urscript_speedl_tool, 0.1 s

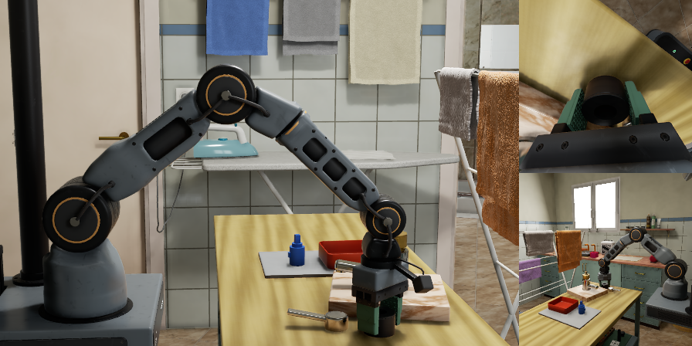R 210 473 1270, 0 100 1, -71 0 -71, 54. Base. Camera 493, 0 16 99, 100 0 0

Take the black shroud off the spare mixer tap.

speedl(in_tool([0.000, 0.000, 0.000, 0.00, 0.00, 0.00]), a=5)
rq_move(79)
set_base([0.000, 0.000, 0.00])
